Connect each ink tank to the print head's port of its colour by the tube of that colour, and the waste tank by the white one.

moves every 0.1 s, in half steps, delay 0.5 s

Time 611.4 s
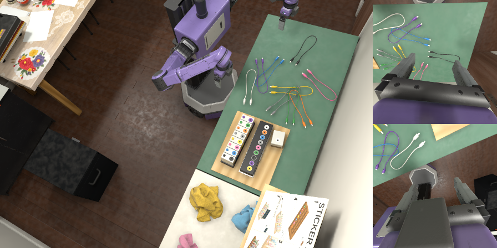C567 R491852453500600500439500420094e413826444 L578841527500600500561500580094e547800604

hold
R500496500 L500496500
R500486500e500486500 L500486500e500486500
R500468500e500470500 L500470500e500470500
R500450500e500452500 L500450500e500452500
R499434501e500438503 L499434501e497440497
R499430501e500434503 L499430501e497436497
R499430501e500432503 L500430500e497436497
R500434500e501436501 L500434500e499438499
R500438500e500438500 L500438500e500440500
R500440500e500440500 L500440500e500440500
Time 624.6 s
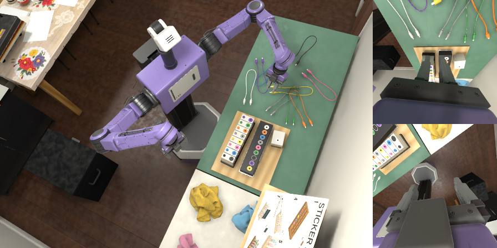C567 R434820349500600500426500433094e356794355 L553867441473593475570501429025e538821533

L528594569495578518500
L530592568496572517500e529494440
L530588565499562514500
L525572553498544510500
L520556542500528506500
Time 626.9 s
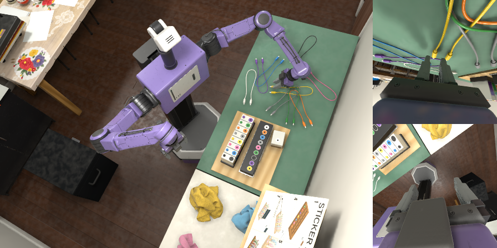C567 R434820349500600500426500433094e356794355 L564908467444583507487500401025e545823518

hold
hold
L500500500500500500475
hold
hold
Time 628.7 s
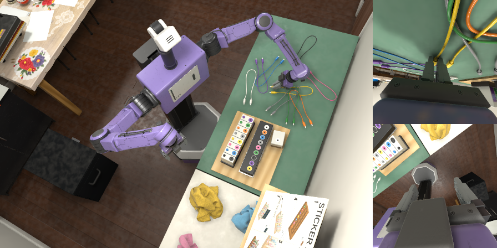C567 R434820347500600500424500435094e355794355 L564912468444583507487500401011e545824517

R465500429500520500500e492516497
R462500429499522501500e492516497
R460500430499522501500
R457500433499520501500
R459500437500518500500
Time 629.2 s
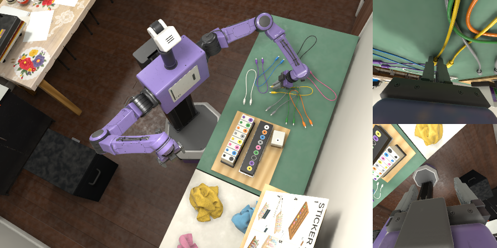C567 R429820335500600501417501444094e354796355 L564912468444583507487500401011e545824517

R458500443500516500500
R462500450500516500500
R466500458499514501500
R474500469
R481500479497506500500
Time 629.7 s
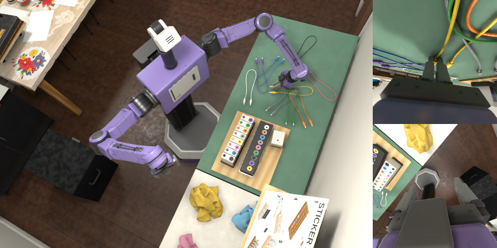C567 R422820322500600500410500455094e352798354 L564912468444583507487500401011e545824517

R489500488499504499500
hold
hold
hold
hold
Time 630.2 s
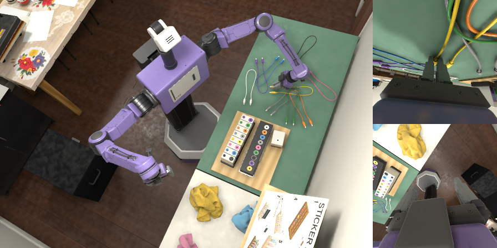C567 R417820315500600500407500463094e351799354 L564912468444583507487500401011e545824517

L479484503
L454468507
L425446510
L408426512499500499500
L423392508496500496500
L452362501492498491500
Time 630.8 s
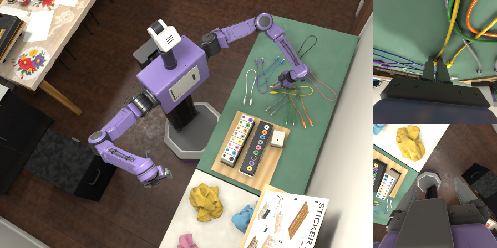C567 R416820314501600500407500464094e350800354 L564912468444583507487500401011e545824517

L482338492486498485500
L500328489481498479500
L509324486477498475500
L511322485473498473500
L512322484473498473500
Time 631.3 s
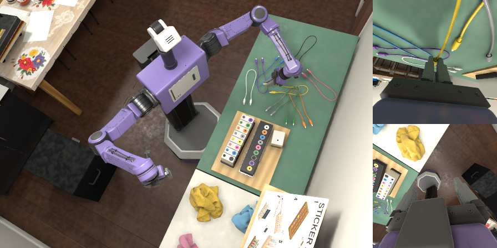C567 R415820314501600500407500464094e350800354 L550897469447584505488498401011e537828535

L512320484473500473500
L513320482473500473500
L512318481473502473500
L512318481474502472500
L512316481474504472500
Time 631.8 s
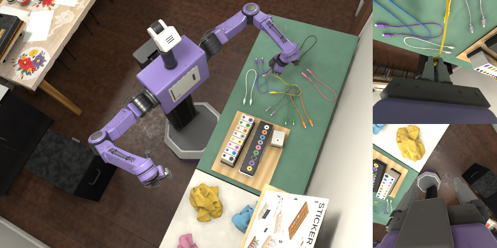C567 R416820314500600500407500464094e350800354 L551869467458591493489487401011e531833541

L512316481477506472500
L512316481477506472500
L513316482479508471500
L512320481479508471500
L504336480481508471500
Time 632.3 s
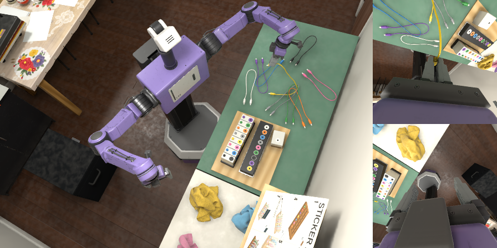C567 R416820314500600500407500464094e350800354 L554836463475594478485473405011e534826539

L495360480484508474500e496422463
L489394483490506480500
L489428488492504486500
L493458493
hold
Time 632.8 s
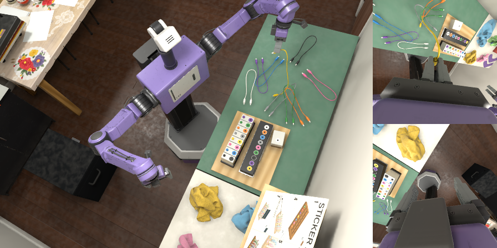C567 R416820314500600500407500464094e350800354 L556802460490593465475464410011e535808532

R500498500
hold
hold
hold
hold
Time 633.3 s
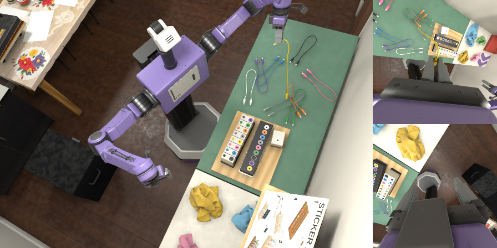C567 R416820314501600500407500464094e350799354 L555785457500591459468462413011e534800528

hold
hold
hold
hold
hold
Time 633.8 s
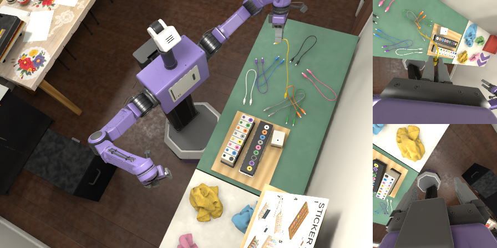C567 R415820314501600500407500464094e350799354 L555784457500591459468461413011e534800528

hold
hold
hold
hold
hold
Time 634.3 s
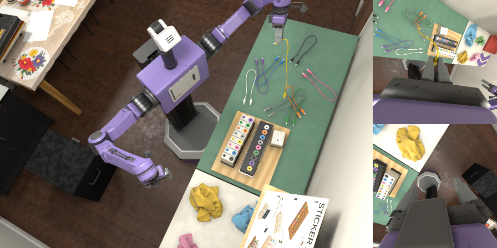C567 R415820314501600500407500464094e350799354 L555784457500591459468462413011e534800528

hold
hold
hold
hold
hold
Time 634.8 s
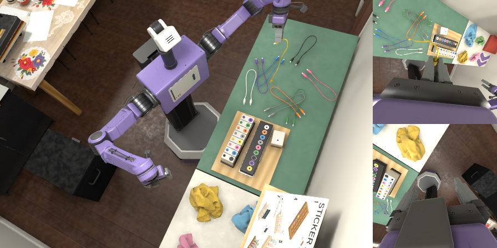C567 R415820314501600500407500464094e350799354 L555784457500591459468461413011e534800528

hold
hold
hold
hold
hold
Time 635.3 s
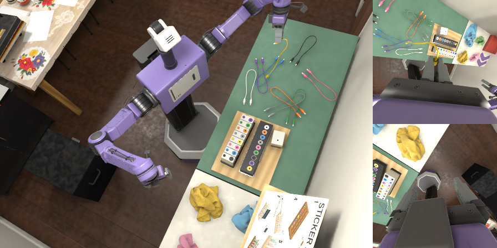C567 R415820314501600500407500464094e350799354 L555784457500591459468461413011e534800528

hold
hold
hold
hold
hold
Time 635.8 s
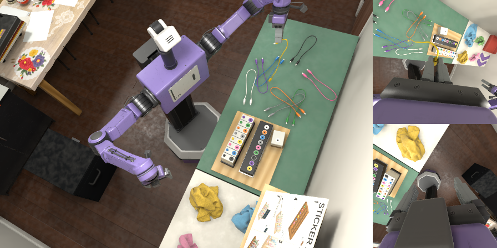C567 R415820314501600500407500464094e350799354 L555784457500591459468461413011e534800528

hold
hold
hold
hold
hold
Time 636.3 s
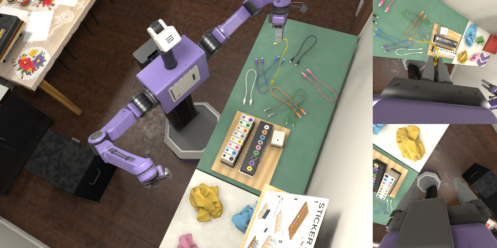C567 R415820314501600500407500464094e350799354 L555784457500591459468461413011e534800528

hold
hold
hold
hold
hold
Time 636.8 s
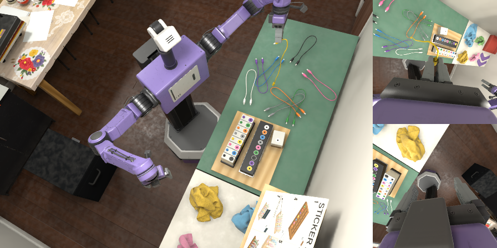C567 R415820314501600500407500464094e350799354 L555784457500591459468462413011e534800528

hold
hold
hold
hold
hold
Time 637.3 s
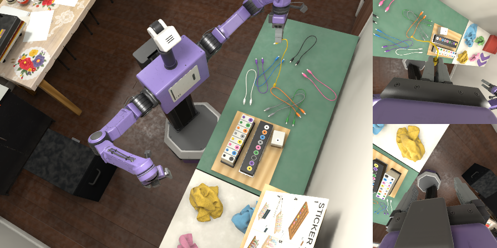C567 R415820314501600500407500464094e350799354 L555784457500591459468462413011e534800528

hold
hold
hold
hold
hold
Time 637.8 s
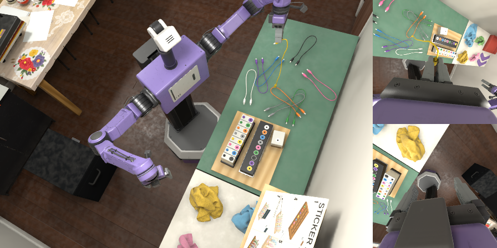C567 R415820314501600500407500464094e350799354 L555784457500591459468461413011e534800528

hold
hold
hold
hold
hold
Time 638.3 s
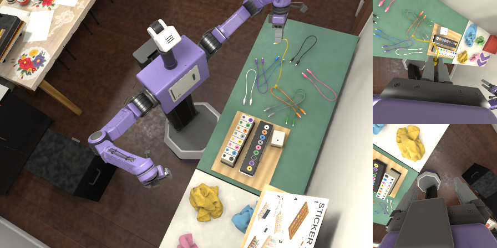C567 R415820314501600500407500464094e350799354 L555784457500591459468461413011e534800528

hold
hold
hold
hold
hold
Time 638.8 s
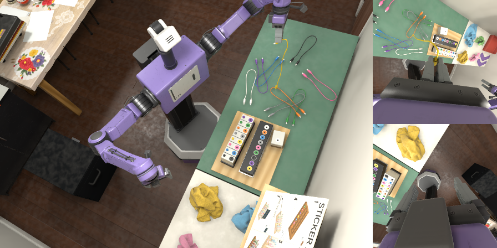C567 R415820314501600500407500464094e350799354 L555784457500591459468461413011e534800528

hold
hold
L487526498
L473556495501500499500
L461600484510500491500
L456630476522502480500
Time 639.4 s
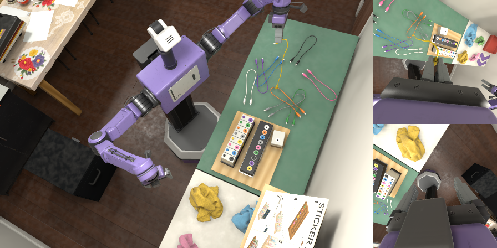C567 R415820314501600500407500464094e350799354 L555784457500591459468461413011e534800528

L452652465534502466500
L451658458540502455500
L444652445540502449500
L436640431539502448500e520480454
L426626416533502448500
L419612403526502449500
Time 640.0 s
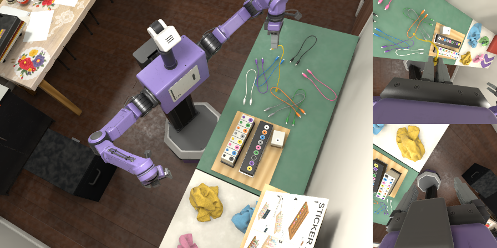C567 R416820314500600500407500464094e350799354 L550798455505593465466468411011e536808531

L414600392515502451500
L409592383506504456500
L404586379496508460500e497428323
L400584374489512464500e487444311
L401582371481518468500e478466311
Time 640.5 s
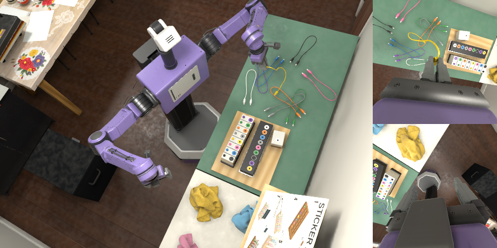C567 R415820314500600500407500464094e350799354 L539825443536593489461504408011e539804523

L398582368476524474500e467486313
L397582364470530476500e461508321
L395584363465534480500e456528331
L398586366462538483500e458550345
L406590372462540486500e463568363
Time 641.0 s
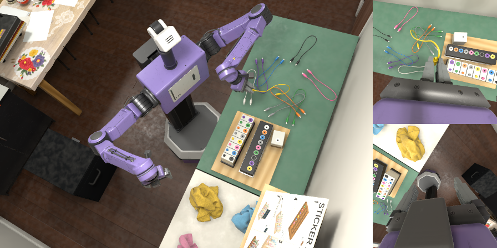C567 R415820314500600500407500464094e350799354 L521844419562578489461518410011e539791491

L428594392466536490500e473580391
L455598416475528493500e486584420
L481584447483518496500
L498566469
L506544483
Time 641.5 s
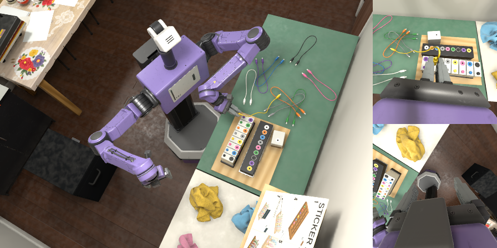C567 R415820313501600500407500464094e350799354 L502859395567564462445507417011e531795460

L506528492
L504516496
hold
L501502499
hold
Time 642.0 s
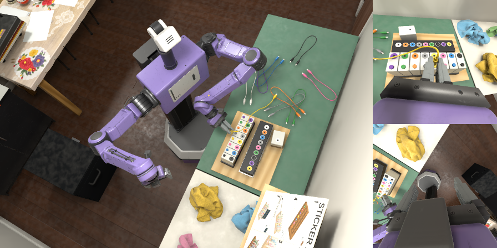C567 R416820313501600500407500464094e350799354 L497874384563557447435500424011e529807449

hold
hold
hold
L519500485
L537500472500500497500e518514513
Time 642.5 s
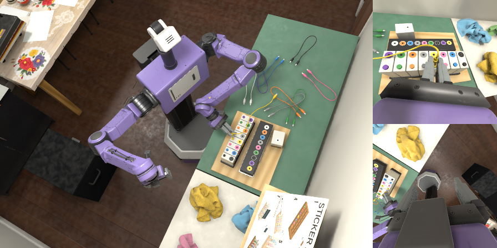C567 R415820314501600500407500464094e350799354 L497876383563557446435500424011e529808448

L551504461e522520518
L553508460e519522515
L542514469e516522512
L528520480
L513522491
L504522496
L501518499
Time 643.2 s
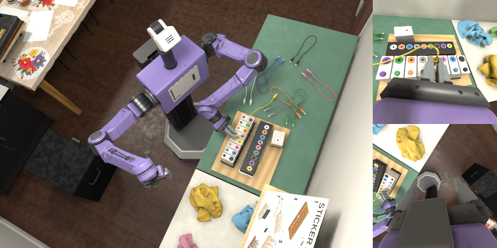C567 R416820313501600500407500464094e350799354 L504877378563556447435501424011e532810450

L500516500
L500514500
L500514500
L500516500
L500516500
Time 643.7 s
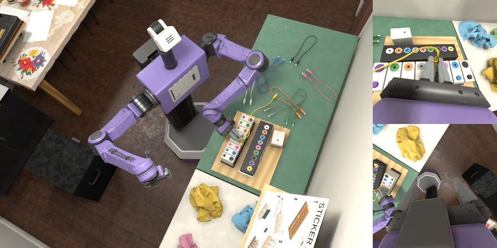C567 R415820314501600500407500464094e350799354 L507880376563556447435501424011e533813450

L500516500501500501500
hold
hold
hold
L503522500504500504500
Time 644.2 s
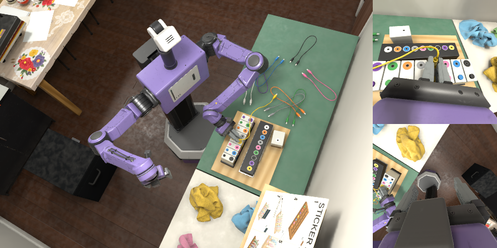C567 R415820314501600500407500464094e350799354 L507883376564555446435501424011e532814449

L503532500505500506500
L503538500e506522500
L503538500507500507500
L503532500
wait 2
R505504493501500501500
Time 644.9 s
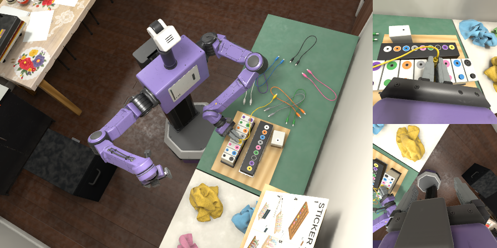C567 R415820314501600500407500464094e350799354 L507884376564555446435501424011e532815449

hold
L501528501
L501516501505500506500
L500506503504500504500
L500500503503500503500
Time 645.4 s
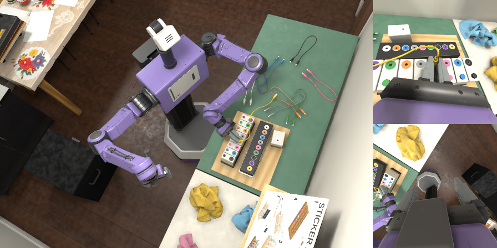C567 R415820314501600500407500464094e350800354 L507885376564554446435500424011e532816449

R503500497 L500498503501500501500
hold
hold
hold
hold
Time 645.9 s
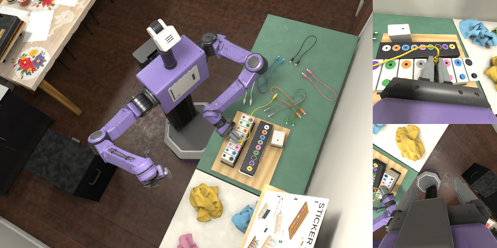C567 R415820313500600500407500464094e351799354 L507885376564555446435500424011e532815449

L499496501500500500510
hold
hold
L500500500
L496494504
L485482514
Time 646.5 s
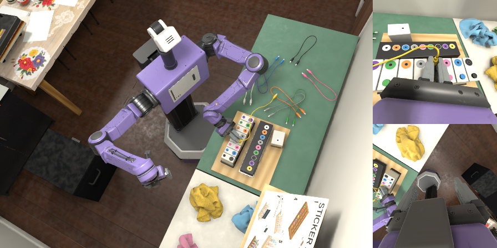C567 R415820313500600500407500464094e351799354 L507885376563555446435500424021e532815449

L474468524e496482501
L463458531e490476498
L463460531e490474498
L469466526e489476497
L481476518e493484498
hold
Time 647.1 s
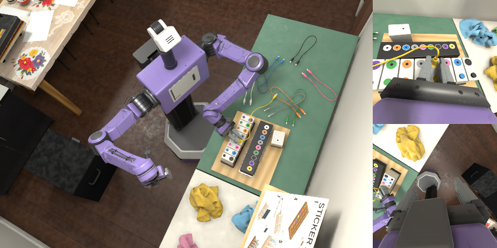C567 R416820313500600500407500464094e351799354 L506883377563555446435500424021e532813449

L496494504
hold
hold
hold
hold
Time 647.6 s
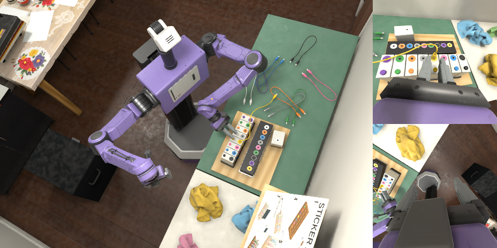C567 R415820313500600500407500464094e351799354 L500876382563555446435500424021e531809449

hold
L518488519503486503504
L535478535505472506500
L546470550508452512500
L547470554509438516500e487450512
L543472553509428519500e479448506
L540476553508424520500e477450505
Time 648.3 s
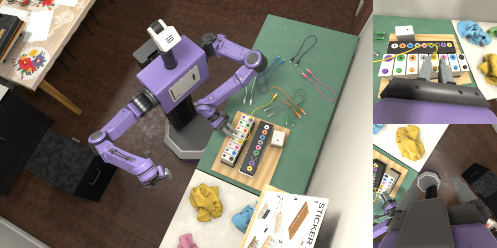C567 R415820313500600500407500464094e351799354 L500876382564556447436500423023e531809449

L538478550506422521500e477450508
L536480551506422521500e480452510
L536482551502422523500e485458516
L533484551501422521500e491464519
L533486551498422521500
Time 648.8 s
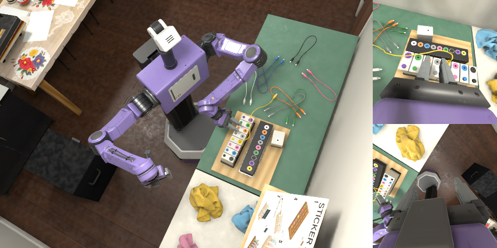C567 R415820314500600500407500464094e351799354 L508871392572564475467500406025e529800452

L532488549496422522500
L531490548493422522500
L532492547492422521500e513480537
L531494545489422521500e518486540
L531494545487422518500e522490545
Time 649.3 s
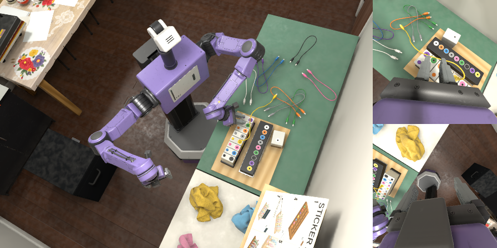C567 R415820314500600500407500464094e351799354 L515868401566574511516500401025e526793455

L529496544485422516500e525494551
L531498542484422515500
L531500539482422513500
L531502539481422512500
L532504538481424509500e527502565
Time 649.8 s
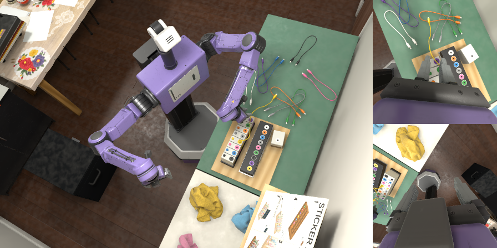C567 R415820313500600500407500464094e351799354 L521866410541584536565500424025e528789462

L532506538480424508500e528506569
L533508535480424505500e527508573
L533510535479422503500e524508576
L534512534479422501500e521510579
L534512531479422501500
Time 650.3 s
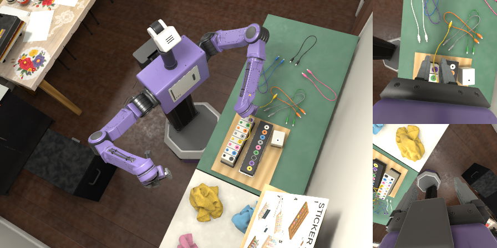C567 R415820313500600500407500464094e351799354 L526866417517590539592500460025e533788473

L534516531479424498500
L536516530479424495500
L536520530479424492500e509516581
L537520528481424491500e507518581
L537524528481424488500e504520575
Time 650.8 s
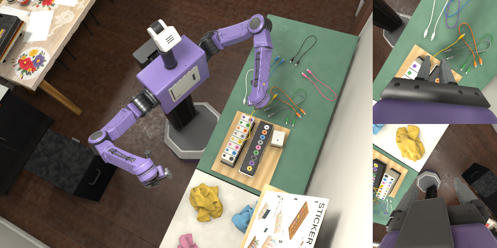C567 R415820313500600500407500464094e351799354 L533868424496596528599500514025e538790487

L539526527482422487500e500518571
L537528528484422485500e497516565
L539530527485422484500e495514559
L537532528487424482500e492510551
L537534528488424481500e491506541
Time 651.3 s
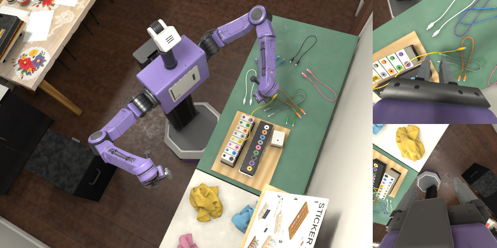C567 R415820314500600500407500464094e351799354 L540872430491599512581500559025e539792502

L536536527492424480500e492500532
L536536527494424479500e491494517
L534538525497424479500e491488505
L534540525498422477500e492480491
L533542527500422476500
